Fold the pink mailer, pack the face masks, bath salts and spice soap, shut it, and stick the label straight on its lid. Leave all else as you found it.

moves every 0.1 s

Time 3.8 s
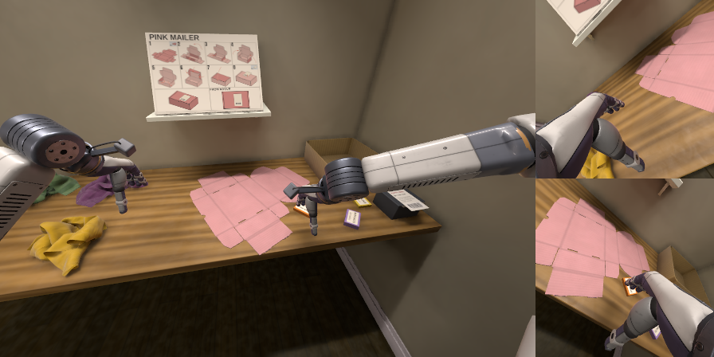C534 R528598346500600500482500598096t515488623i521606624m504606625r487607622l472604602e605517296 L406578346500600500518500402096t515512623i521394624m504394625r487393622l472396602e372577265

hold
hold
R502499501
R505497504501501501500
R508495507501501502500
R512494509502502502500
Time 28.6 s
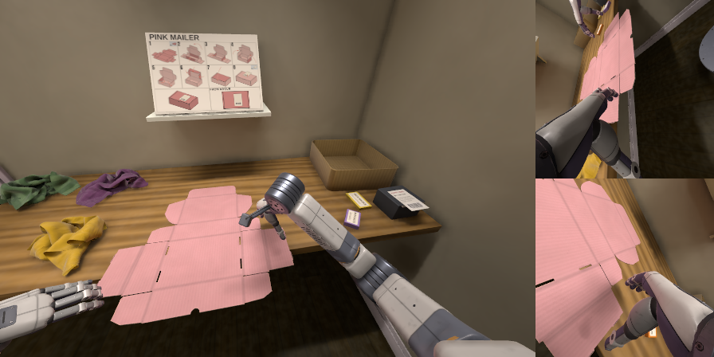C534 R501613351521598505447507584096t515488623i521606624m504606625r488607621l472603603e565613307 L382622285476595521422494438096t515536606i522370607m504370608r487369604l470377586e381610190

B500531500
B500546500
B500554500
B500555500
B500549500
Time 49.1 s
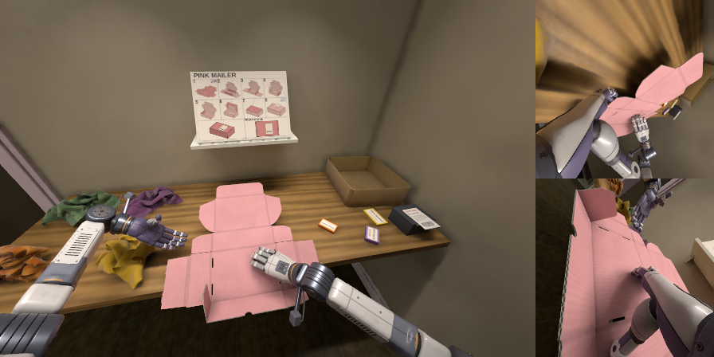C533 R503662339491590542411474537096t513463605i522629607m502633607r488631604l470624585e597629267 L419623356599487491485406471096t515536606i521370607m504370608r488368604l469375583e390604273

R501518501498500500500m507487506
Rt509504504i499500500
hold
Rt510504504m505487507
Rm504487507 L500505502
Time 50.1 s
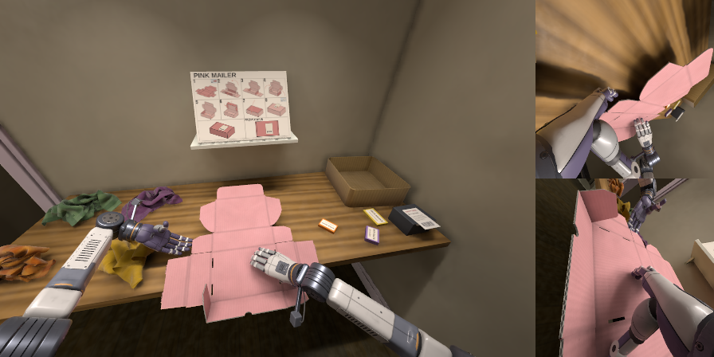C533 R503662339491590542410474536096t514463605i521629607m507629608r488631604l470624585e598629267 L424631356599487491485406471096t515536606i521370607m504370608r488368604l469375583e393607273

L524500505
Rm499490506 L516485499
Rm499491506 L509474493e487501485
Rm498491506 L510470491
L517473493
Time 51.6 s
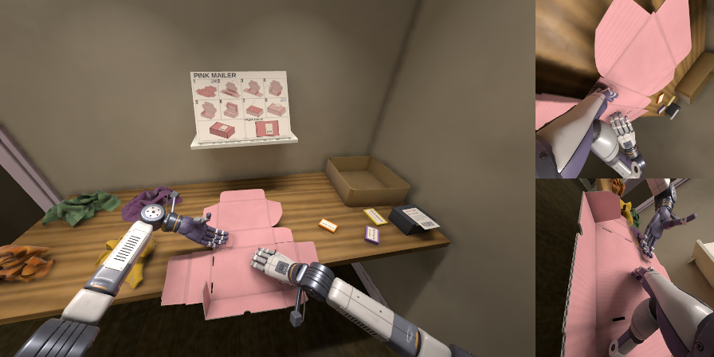C533 R503662339492591542410475536096t516463605i521629607m504629609r488631604l470624585e598629267 L458625360599486491484406471096t515536606i521371608m504372610r488368604l469375583e402614274

Rt507504503m500494504 L495492497
L490483493m500497498
Rm501494504 L484480491m500497498
Rm501494504 L480483492m500499499
Rt507504503m501495504 L476488494
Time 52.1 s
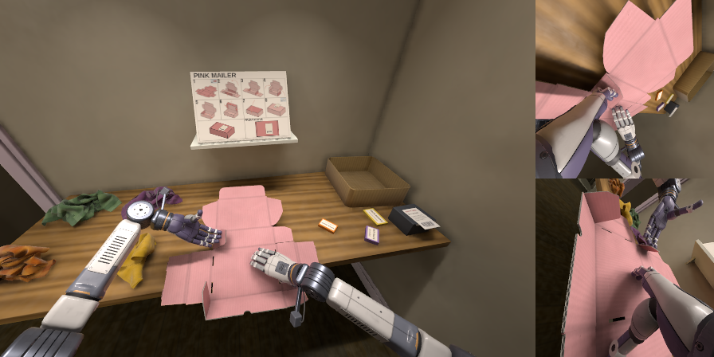C533 R503662339491590542410475536096t515463605i521629607m504629609r488631604l470624585e598629267 L452617355599487491485405471096t515536606i521370607m504369607r488368604l469375583e396613270

Rt506504503 L473493495m500501501
Rm501495504 L471499497
Rt506504502 L474503500
Rm501495503 L484504502
Rt505504502
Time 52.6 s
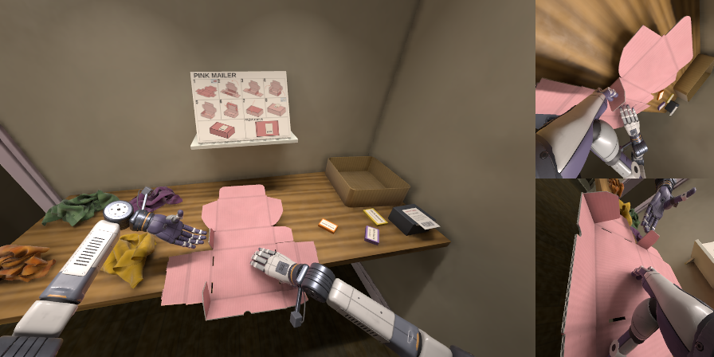C533 R503662339491590542410474536096t515463605i521629607m504630608r488631604l470624585e598629267 L440615352599486491484406471096t515536606i521370607m504369608r488368604l469375583e391611267

hold
Rm501495504
hold
Rt506503502 L499502504
R501517504495501499500m501495505 L486495501501500500500
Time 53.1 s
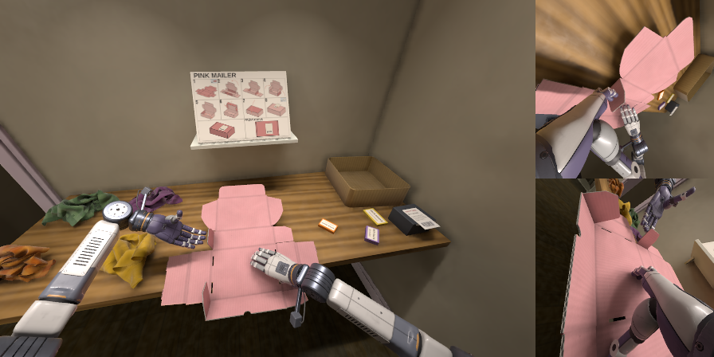C533 R503663339491590542411474536096t514464605i521629607m504630607r488631604l470624585e598629266 L439615352599486491484406471096t515536606i521370607m504369608r488368604l469375583e391611267

R501517505490501498500 L467485497503500501500
R501517505487501497500t506502502 L460488492511501504500
R501517505486500497500 L464500488521502507500
R501518504486500498500t506503502 L475513487526502508500
R501518504486501497500m500497504 L482517487528502509500e488508467
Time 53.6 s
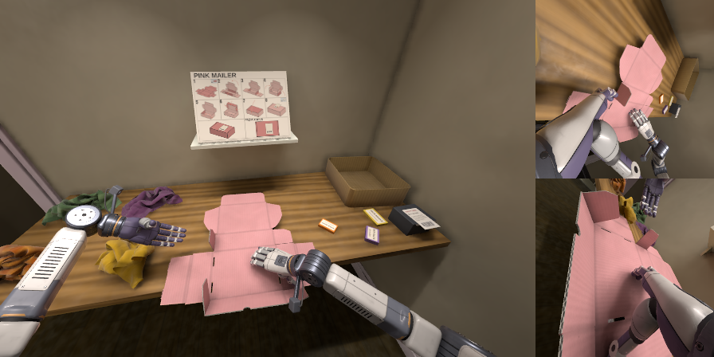C533 R503662339494597524410484540096t516462605i521629607m505629608r488631604l470624585e597627274 L423613345599500487492418444096t515536606i521370607m504369608r488368604l469375583e384609258

R501518504486501497500 L486519487529502509500
R501518503486500497500t504503502 L486520487529502509500
R501519503486500498500m498498503 L486521487528502509500
R501519502486501497500 L486520487528502509500
R501518502490501498500t502504503 L487519487528502509500
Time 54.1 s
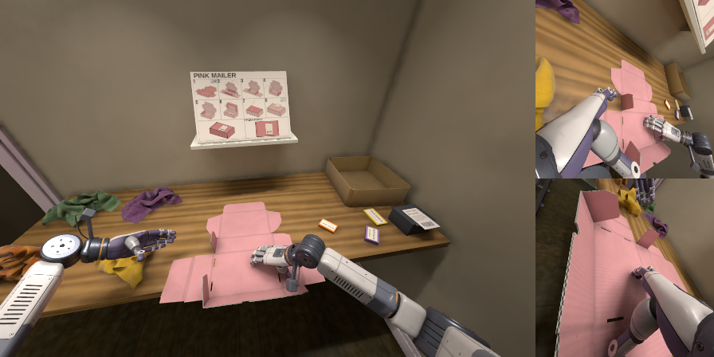C533 R503663339498600504409496542096t517462604i521629607m506631608r488631604l470624585e593624282 L416623337597523489501456410096t515536606i521370607m504369608r488368604l469375583e381615241

R501518501494500499500t501504503m497496504 L487520487529502509500
R502518500497500499500 L487520486529503509500
Rt499504503 L487520485529503509500
Rt498504503 L487520485528503509500
Rm497495504 L488522483528504510500
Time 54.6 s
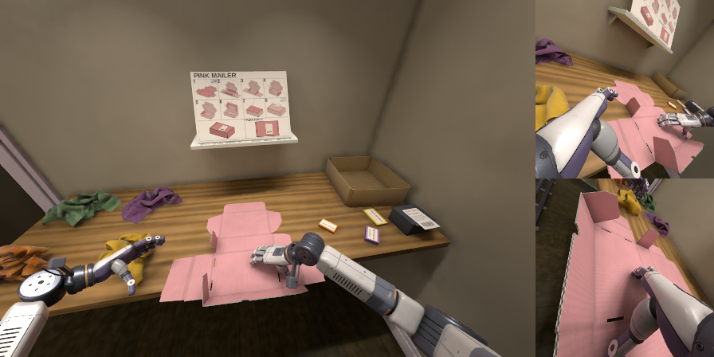C533 R503663339498600503409497542096t517462605i521629607m505631608r488631604l470624585e593624283 L409633328591542502500506400096t515536606i521370607m504369608r488368604l469375583e387623227

Rt498504503 L488523481527506512500
R502518500t498505503m497495504 L488524478525509514500
Rt497505503 L489525476523513515500
Rm497495504 L490525474520515517500
L491525474519515518500
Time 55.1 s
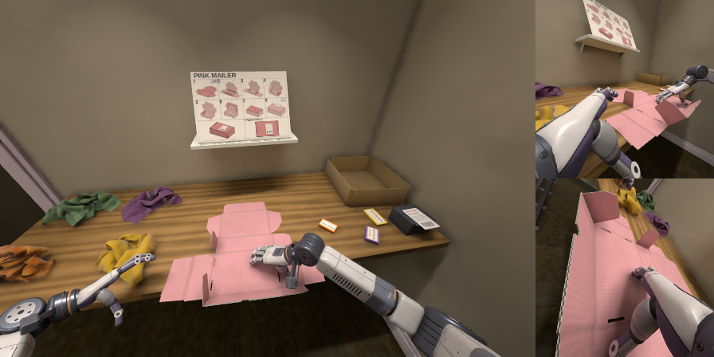C533 R503663339498600503410497543096t516462604i521629607m504631608r488631604l470624585e593624283 L403646315578562508474543414096t515536606i521370607m504369608r488368604l469375583e392628220

Rt498505503 L490525472519516519500
Rt497505503 L490526472519516518500
Rm497494505 L490526472519516518500
L491526472519515518500
L491526471519515519500
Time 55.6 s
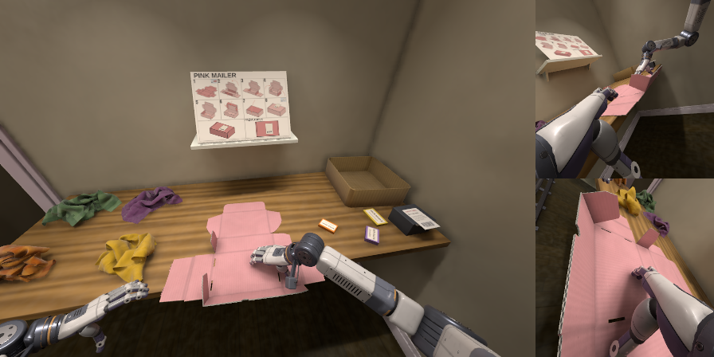C533 R502663339498600503410497543096t515463604i521629607m504631608r488631604l470624585e593624283 L398659299557581514438554443096t515536606i521370607m504369608r488368604l469375583e392627213

L492532477517514517500
L494541486513512514500
Rm498493505 L498550500508508508500
Rt499505503 L501553512
L503539514
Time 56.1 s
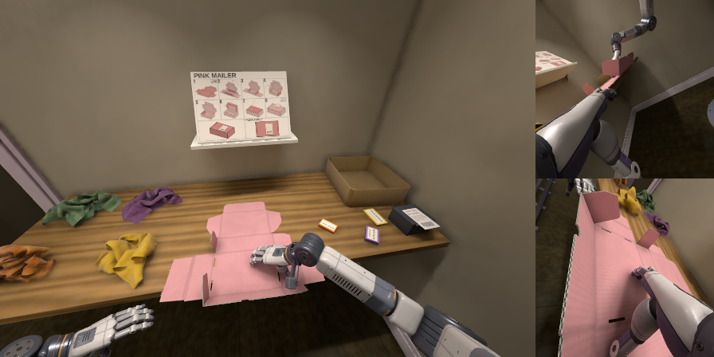C533 R502663339498600503410497543096t514463604i521629607m503631608r488631604l470624585e593624283 L396681296546586521423551462096t515536606i521370607m504370608r488368604l469375583e395629215

Rm498492505 L502518509500500501500
Lr500501500
hold
Rt500505503
Rm499492505
hold
L499500502
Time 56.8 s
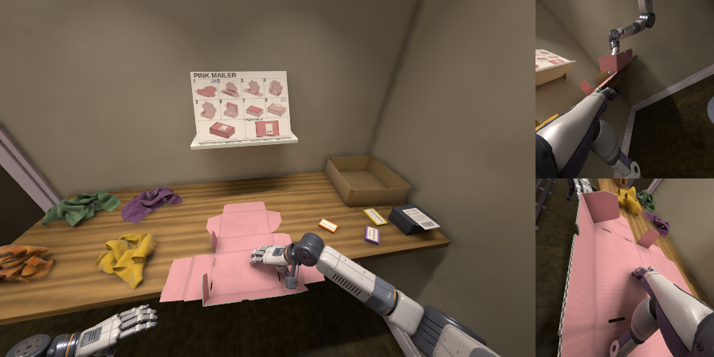C533 R502663339498600503410497543096t514463604i521629607m504631607r488631604l470624585e593624283 L396683297545587522422550463096t515536606i521370607m504370608r488370604l469375583e396630218

Rm499491505
hold
Rm499491506
Ri500501499
hold
L504502504
Rm499490506 L513503509
Rt500505504 L523505514499501500500
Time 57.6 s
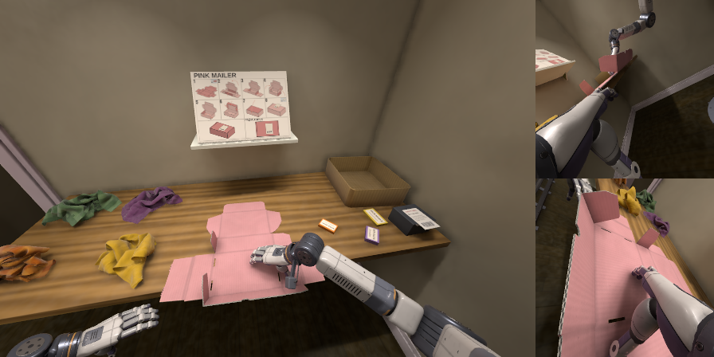C533 R503663339498600503410497543096t514463604i521630606m504631607r488631604l470624585e593624283 L398683298545586522422550462096t515536606i521370607m504370608r488370604l469375583e397630218

L527506517499502500500
Rm499490507 L526504517500502500500
L520496514500502500500
L514487511
Rm498489507 L505477507499501501500
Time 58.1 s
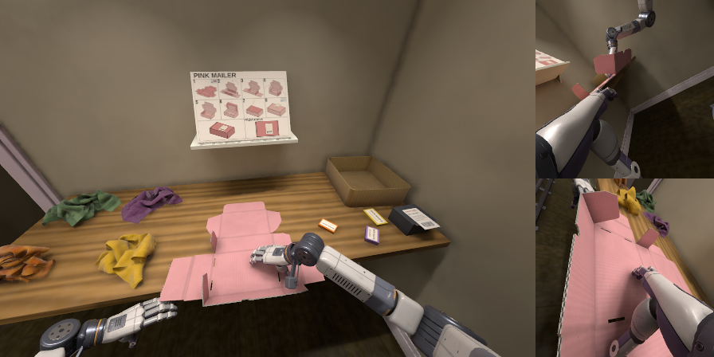C533 R502663339498600503410497543096t515463605i521630606m504631608r488631604l470624585e592624283 L409682304546587520421550465096t515536606i521370607m504370608r488370604l469375583e400633220

Rt500506504 L498472504499501501500e489493494
L495469503499503502500
L497469505499505502500r500499500
Rm499489506 L501464510499511502500
L506461514499517502500r500499500
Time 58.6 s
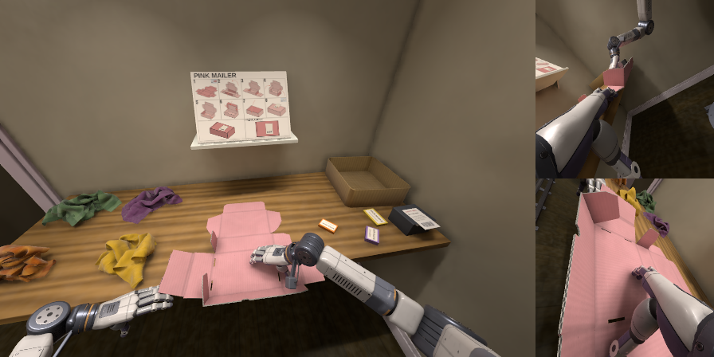C533 R502663339498600503410497543096t515463605i521630606m504631608r488631604l470624585e593624283 L409666306544589515416546471096t515536606i521370607m504370609r488369605l469375583e394629221

L512460518499520501500
L518464521499519500500
L524470524500516498500e495491539
Rt499506504 L528477526500512497500m499500499e497491534
L531484526499506496500m498500499e504496529
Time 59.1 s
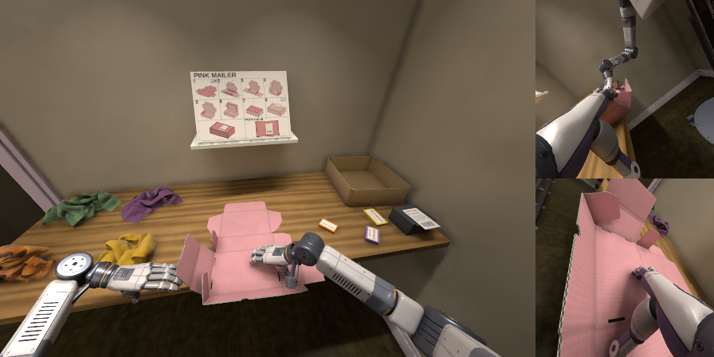C533 R502662339498600503410497543096t515463605i521630606m503631608r488631604l470624585e593624283 L418648315547588501412547498096t515536606i521370607m505370608r488370605l469375583e389623240

Rm500488506 L535489526499501495500r499498499
L539493523500496495500
L540497520500492497500
L542502515500490501500r499499499
Rm501488507 L544507512499491506500m501499501
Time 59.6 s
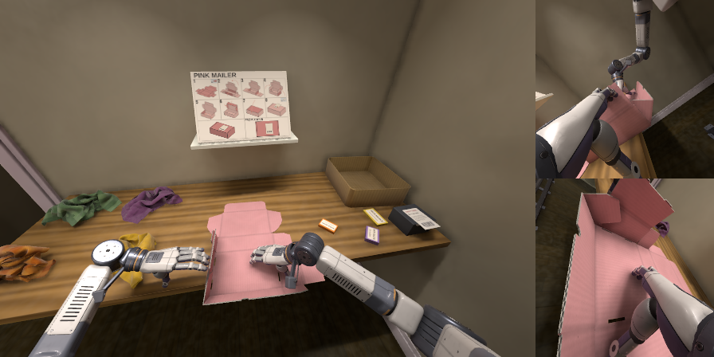C533 R502663339498600503410497543096t515463604i521630606m503631608r488631604l470624585e593624283 L438644325551586505414551491096t515536606i521370607m504370608r487368604l469375583e397627246

L545512509498493511500r500501500
L538516508498495516500m500499500
L525520506497498520500
R503518499 L507522504497500522500
L486524501497500520500
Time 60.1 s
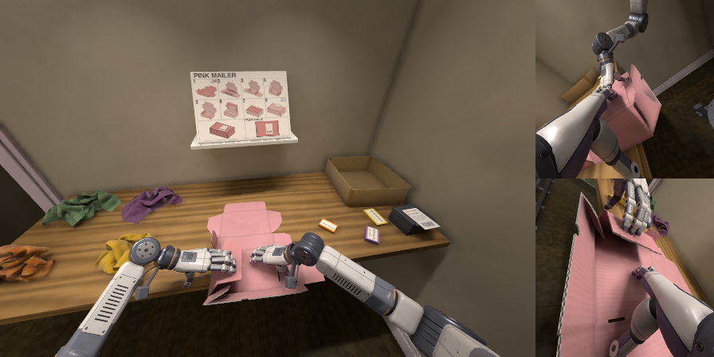C533 R502663340498600503410497543096t515463605i521630606m504631608r488631604l470624585e592624283 L452652327524597504404524484096t515536606i521370607m504368607r487369604l469375583e400629248

Rt498507505m501487507 L475522499497500515500
L479515499498500509500
L491504501499500501500i499502501m499503502
L497492502501500491500m499504502r501501501
L496485502502500484500i500503501
